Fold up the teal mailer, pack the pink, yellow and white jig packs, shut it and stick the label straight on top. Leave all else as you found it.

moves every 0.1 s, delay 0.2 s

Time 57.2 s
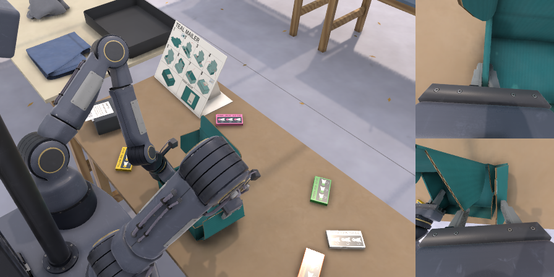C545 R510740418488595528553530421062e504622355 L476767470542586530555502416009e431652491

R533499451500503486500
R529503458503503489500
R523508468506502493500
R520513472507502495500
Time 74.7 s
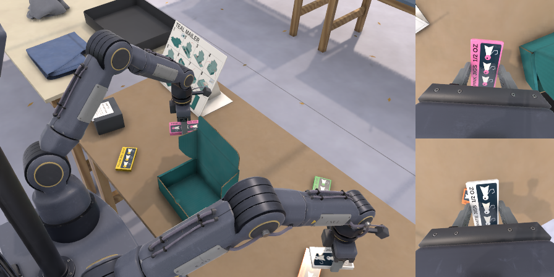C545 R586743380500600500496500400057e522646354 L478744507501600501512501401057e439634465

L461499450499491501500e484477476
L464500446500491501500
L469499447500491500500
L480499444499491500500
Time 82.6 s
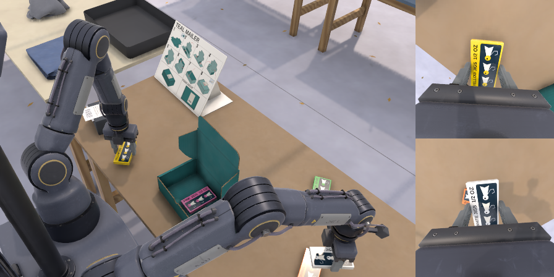C545 R586743380500600500496500400057e522646354 L426759495500600501599500485057e425629469

L523469470500517501500
L532488460500516501500
L538498453500516501500
L539501452500515500500
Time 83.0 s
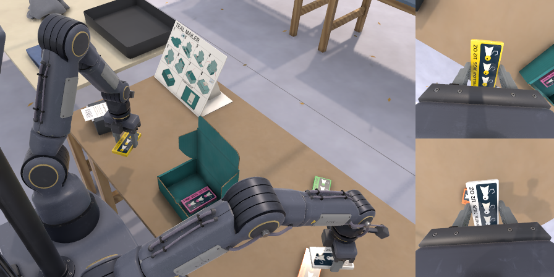C545 R586743380500600500496500400057e522646354 L433742487500600500593500463057e419616452

L537501453500515499500
L537501454499515499500
L537502453499514500500
L538502454499514500500
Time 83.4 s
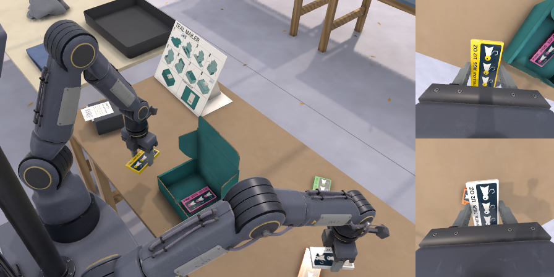C545 R586743380500600500496500400057e522646354 L449743467499600501582501443057e426614440

L540501457500514499500e521506472
L542501460500515499500e522508473
L546501464499515499500e522510477
L546500469499513500500e521512483
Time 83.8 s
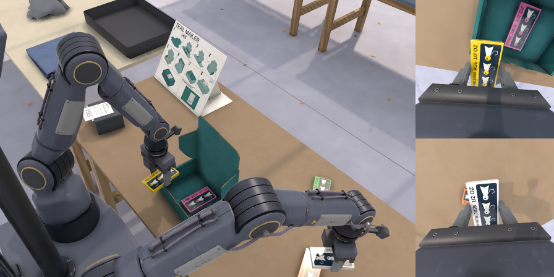C545 R586743380500600500496500400057e522646354 L466744449499600501569501428057e434616429

L530499482499508500500e514508491
L510499494
L500499500500501499500
L498499501500500499500
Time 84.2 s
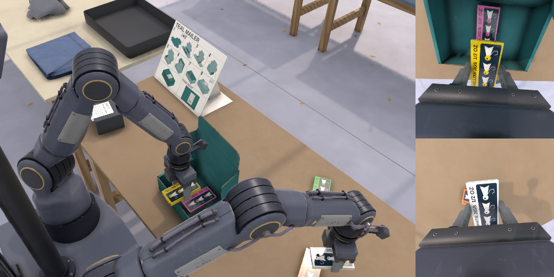C545 R586743380500600500496500400057e522646354 L481744438499600500557501418057e442620420

hold
L501500503
L515501512
L528505521
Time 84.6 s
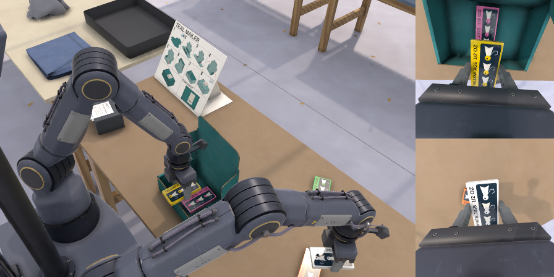C545 R586743380500600500496500400057e522646354 L481744438500600500557500418057e442620421

L530516522
L524528518
L512538510
L503542503
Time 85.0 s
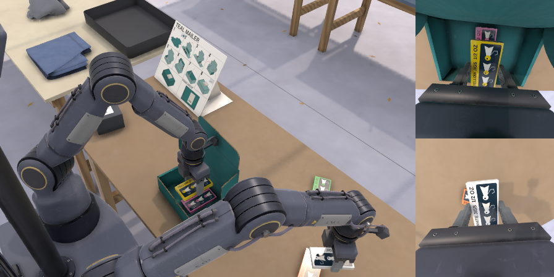C545 R586743380500600500496500400057e522646354 L492749445499600500557500418057e449625424

L499534500
L498523499
L498513500
L499507500500500500518
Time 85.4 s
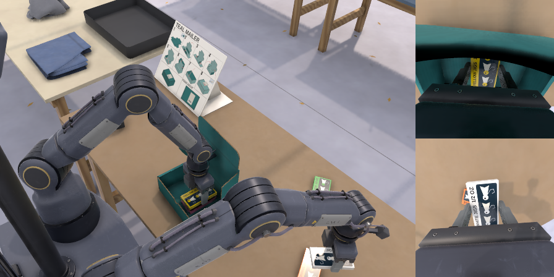C545 R586743380500600500496500400057e522646354 L494764447499600500557500418057e460636429

L499504500
L499502500
hold
hold
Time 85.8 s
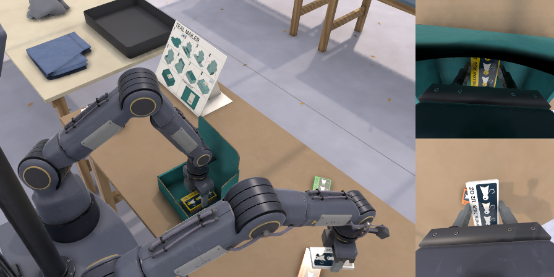C545 R586743380500600500496500400057e522646354 L494767447499600500557500418058e462639430

hold
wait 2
R473499505500497500500 L497486499
R448499509500493500500 L495472498500500499500
R434498512500491499500 L494464497
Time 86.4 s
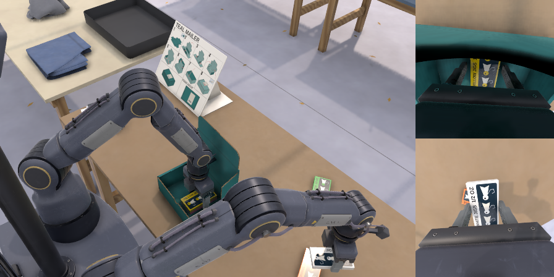C545 R586743380500600500496500400057e522646354 L494768447499600500557500418075e462639430

R435498511500491500500 L492464496500500499469
R436500512500491501500 L482464492502500497500
R437500512500491501500 L468465489504500494465
R435499511500491500500 L453474493505500493500
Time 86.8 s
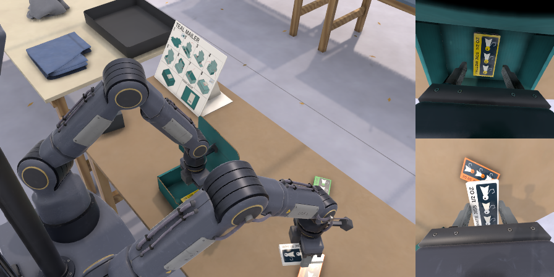C545 R562743384501600500508500400057e511632353 L492755446501600500557500418075e454630427

R434499511500492500500 L445486504505500493500
R436500511500492501500 L447496520505500493500
R436500512500491501500 L453500532505500493500
R437500513499491500500 L460500542505500493500
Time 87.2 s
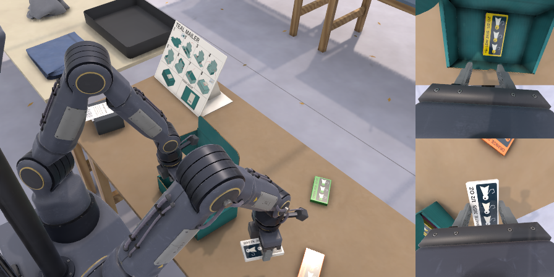C545 R536744388501600500520500402057e501623354 L475744444510599506557499418045e436617424

R437499515500491500500 L464500549505500493500
R442499523500491501500 L468500552505500494500
R447499533500491501500 L471500548505500494500
R455500542500491500500 L482499530504500496500
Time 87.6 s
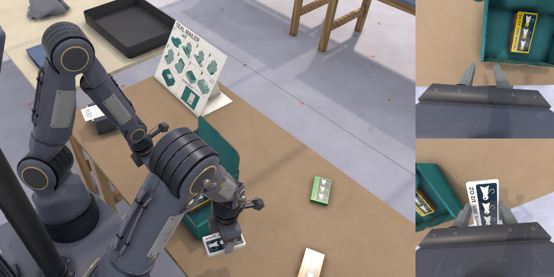C545 R510744394501600500532500405057e490618359 L458744460521597513556499417040e424613438

R460500549500491500500 L491499512
R466500553500491501500
R471499556501491501500
R478499559501491500500
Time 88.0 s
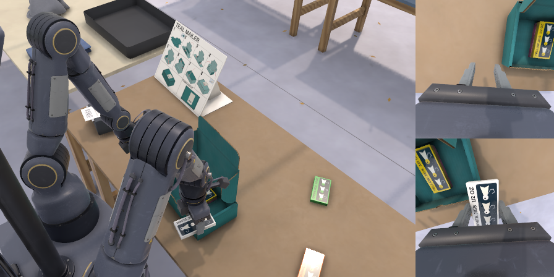C545 R491744411501600500544499410057e481619371 L450744474526595517556500417040e414614450

R485499556501492500500
R493499536500495500500
R498499513
hold
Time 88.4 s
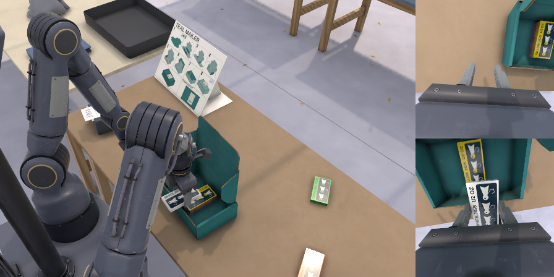C545 R481744435500600499555500417057e476625385 L450744474526595518556500417040e414614449

R500499498501500500500
hold
hold
hold
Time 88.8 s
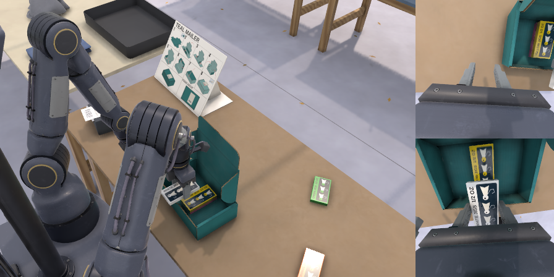C545 R480744439500600500557500418057e476627387 L450744474526595518556500417040e414614449

R501500498 L501499498
L501499497
hold
R500499499
R500499499
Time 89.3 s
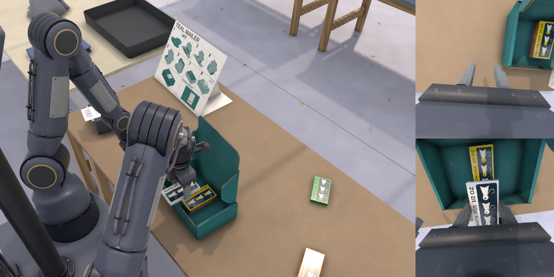C545 R481744438500600500557500418057e476627387 L450744473526595518556500417040e415614449

hold
B500504500
B500517500
B500533500
B500542500
B500539500
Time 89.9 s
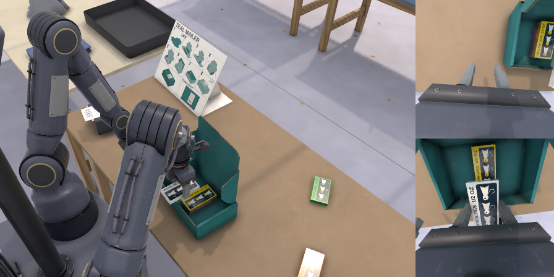C545 R479744441500600500557501418057e475627388 L449744476526595518556501417040e414614451

B501527500
hold
hold
hold
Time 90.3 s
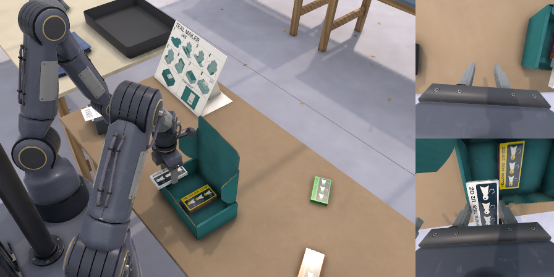C545 R470744454500600499557499418057e466627401 L440744489526595517557499418040e405614464

hold
hold
hold
hold
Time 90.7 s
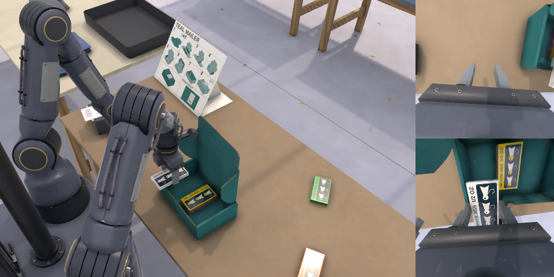C545 R471744453500600500557500418057e466627401 L440744488526595518556500417040e405614464

hold
R511499482
R522499467500499500500
R533500467
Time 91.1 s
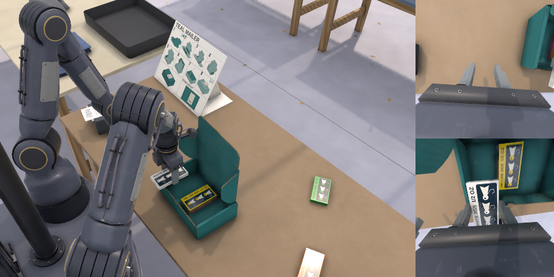C545 R471744453500600500557500418057e466627402 L440744488526595518556500417040e405614464

R539502479
R539508500500500500500
R535516514
R521530514
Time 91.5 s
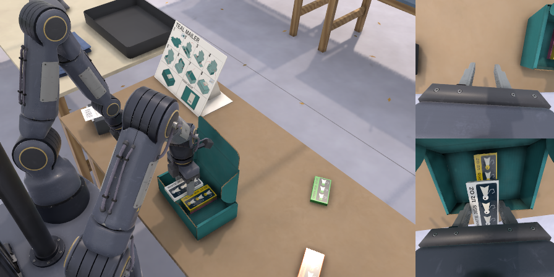C545 R485745442500600500557500418057e474625394 L440744488526595518556500417040e405614464

R509540506
R502535500
R500523499
R499511499
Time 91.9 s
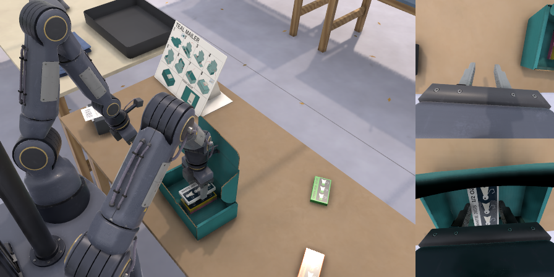C545 R494758447500600499557500418057e481635402 L440744488526595518556500417040e405614464

R499507499500500500518
R499504499
R500502499
R500501499
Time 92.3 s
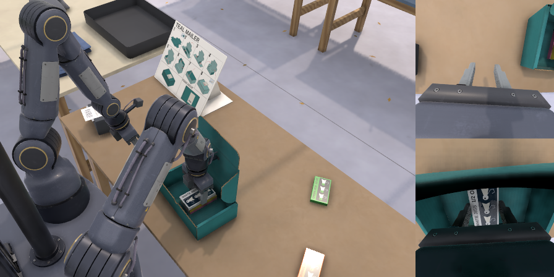C545 R494763447500600500557500418057e482639405 L440744488526595518556500417040e405614464

hold
hold
R499499499
hold
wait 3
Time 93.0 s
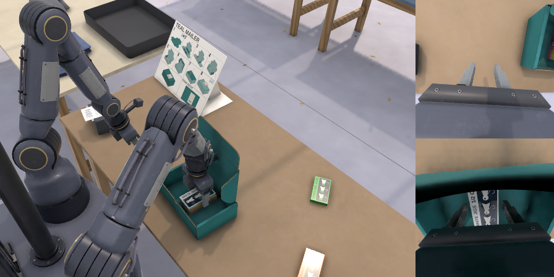C545 R493764447500600500557500418075e482640406 L440744488526595518556500417040e405614464

R497479497 L507496500489493502500
R492459493501500499471 L515492502479485504500
R486452486505500495500 L519488503473481505500
R483462477507500490465 L519488501473482504500
R491474465509500487500 L520488500473482504500
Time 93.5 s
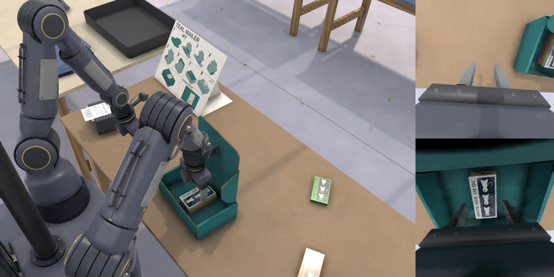C545 R491753446501600501557500418075e480634401 L444742489521598503567488427040e402615467

R503486456509500486500 L521489500473482504500
R514496451509500486500 L522490500473482505500
R519501453509500486500 L521491500473482505500
R528507466510500487500 L520493499473482504500
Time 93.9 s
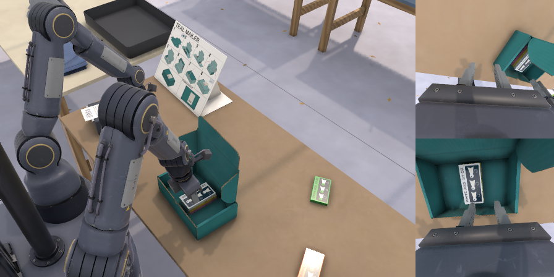C545 R490744431520597514558500418040e464619390 L453738490518594470585469456040e405619475

R537513480510500487500 L521494499473481504500
R535523495506500490500 L523495499473481504500
R524532506502500495496 L523496498473482505500
R517537511 L522496498473482505500
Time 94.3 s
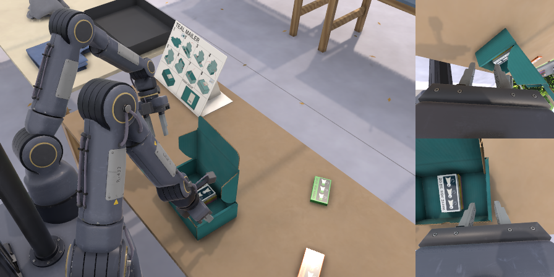C545 R502748419536589527558501418040e453621398 L462735490524578442594466493040e412629485

R515535510500500500484e514539533 L523497497473482504500
R511527507e511531523 L524497498473481504500
R507517504501500500483 L523497499473481504500
R503509502 L523497500474482504500
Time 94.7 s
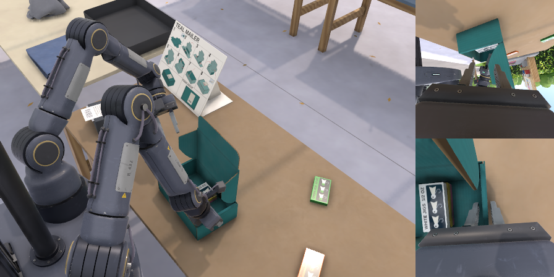C545 R510763423538588527558500418024e457637415 L472734490537553424593477530040e418640494

R502505501500500500500 L522498500475483504500
L514499500485489503500
R501504500500500500497 L506499500494495501500
hold
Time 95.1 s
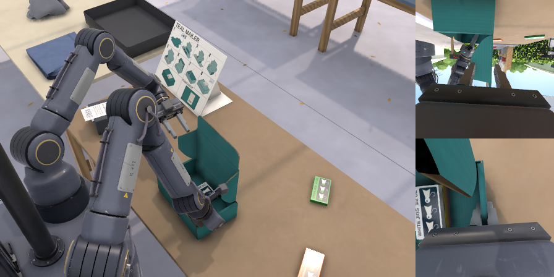C545 R511765424539588527558500418009e459642418 L481733490554527420583499556040e419652501

hold
L509499484
L518499470e512493490
L522499463e515493488
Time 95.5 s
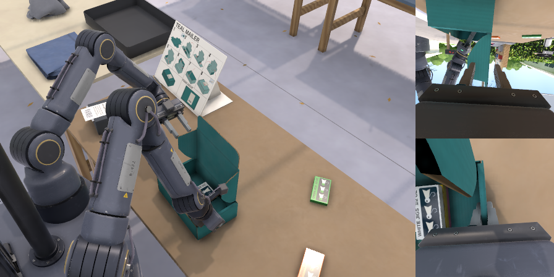C545 R511765424539588527558500418009e459642418 L482733490556526421582500558040e419654502

L521499467
L520499471
L519499472
L518499473
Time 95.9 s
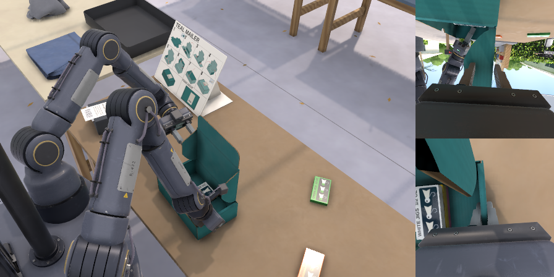C545 R511765424539588527558500418009e459642418 L490733477556526421582500558040e424651498

L516499476
L513500488
L511500498500500500484
L510499504
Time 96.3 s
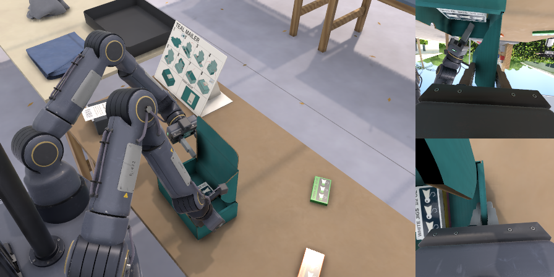C545 R511765424539588527557500418009e459642418 L497733467555526421582500557040e428651495

L508499504500500500460
hold
hold
hold
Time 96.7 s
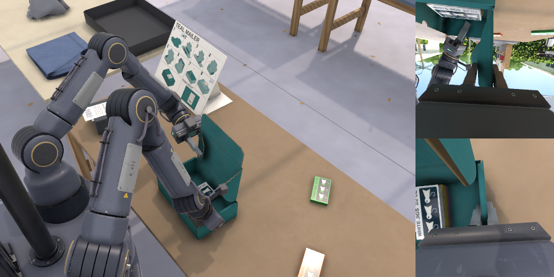C545 R511765424539588527557500418009e459642418 L501733468555526421582500557023e430652495

hold
hold
hold
hold
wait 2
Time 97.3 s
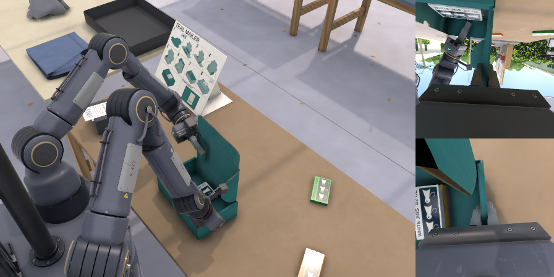C545 R511765424539588527558500418009e459642418 L501733468554526420583501556010e430653495

hold
L497499498501498499506
L494499497501498499514
L490499497
L488499500500499500532
L486500509
L484500518
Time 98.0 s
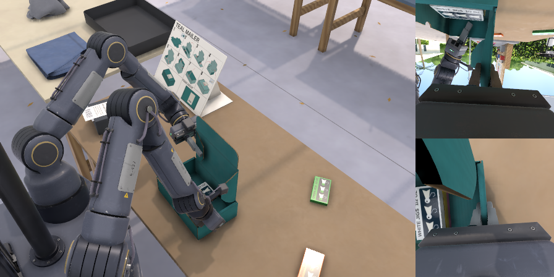C545 R511765424538588528558500418009e459642418 L499733467555526421582500557023e429651495

L482500525
L480499528
L478499530e491503507
L478499529
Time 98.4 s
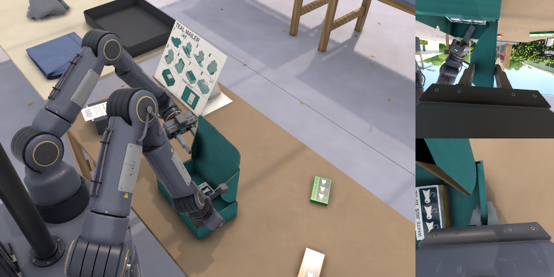C545 R511765424539588528558500418009e459642418 L492733474556526421582500558042e425651497

L485500519
hold
hold
hold
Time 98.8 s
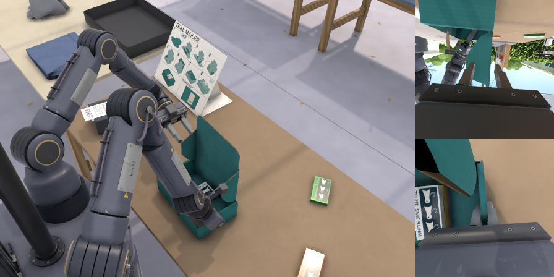C545 R511765424539588527558500418009e459642418 L484733486556526421582500558042e421652500

L500499499
hold
Re510501498
Re518497493
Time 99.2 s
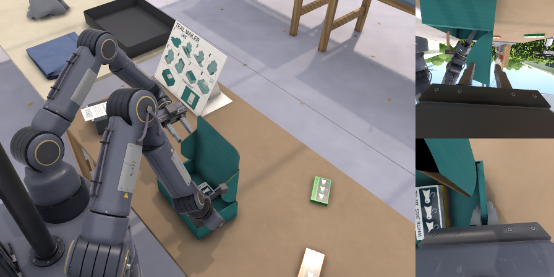C545 R511765424539588528558500418009e459642418 L484733486556526421582500557042e421652500

Re521496490
Re520497491
Re519498491
hold
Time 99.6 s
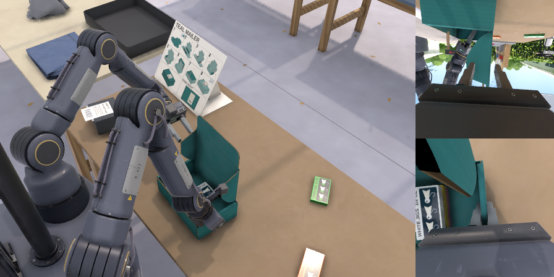C545 R511765424539588527558500418009e464640415 L484733486556526421582500557042e421652500

hold
hold
L498488502514507493500
L496476506528514486503
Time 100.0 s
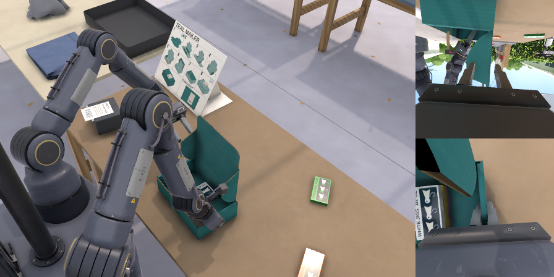C545 R511765424539588527558500418009e468638412 L484733486556526421582500557042e421652500

L495469509535517483500
L495470509536518483504
L497471507534519484500
L500471505533522484500
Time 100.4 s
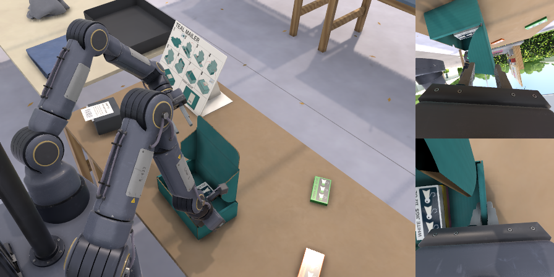C545 R511765424539588528558500418009e468638412 L482724489548546425587465535042e418642495

L504472501530525485500
L507472498529528486500
L509473496528529488500
L510473495528531489500
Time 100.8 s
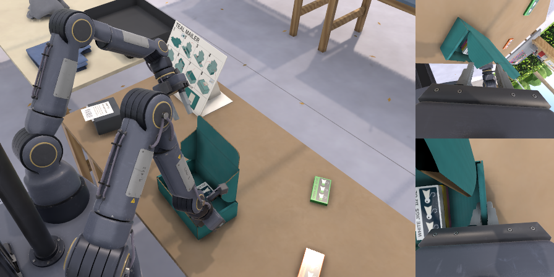C545 R511765424539588528558500418009e468638412 L483712491538568437579441484046e412629485

L511475494527531490500
L513475493526532490500
L517478490525533491500
L521481488525534492500
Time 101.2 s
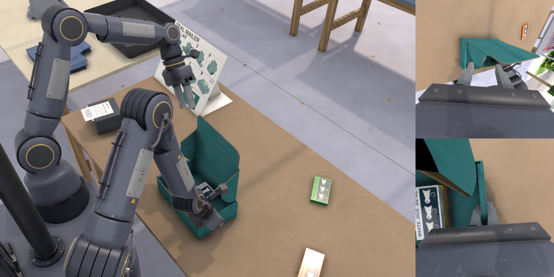C545 R511765424539588528558500418009e468638412 L487701489526585454550447431046e411623477

L526487483523535495500
L528491480521536497500
L531494477520538498500
L532495477520538498500e529505480
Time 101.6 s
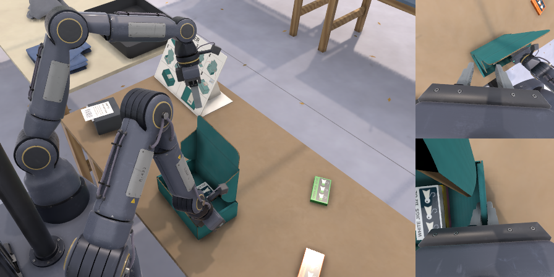C545 R511765424539588528558500418009e468638412 L496694484517595474502473404046e414620471

L535497471519538498500
L534498469517535499500
L522500477511523500500
L508500491
